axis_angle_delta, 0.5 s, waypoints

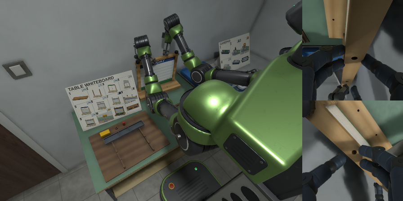R 751 -138 319, 2 10 -99, -77 64 5, 19, tips 0 -19 145, 12 17 146, -12 17 147. L 757 -22 294, 6 -50 -86, 100 -3 9, 21, tips 0 20 145, 12 -18 146, -12 -18 146. Base. Camera -41 460 874, 58 -35 -73, -51 -86 1

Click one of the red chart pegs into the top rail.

right position: 0.0 -0.4 1.8; rotation: -0.07 0.17 0.98 3.2; gripper: 1.9; thumb: 0.0 0.0 0.0; index: 0.0 0.1 0.0; middle: 0.0 0.0 0.0
left position: 0.0 0.0 0.0; rotation: -0.87 -0.38 -0.32 0.3; gripper: 2.4; thumb: 0.0 0.2 0.0; index: 0.0 -0.2 0.0; middle: 0.0 -0.2 0.0
base: 0.0 0.0 0.0
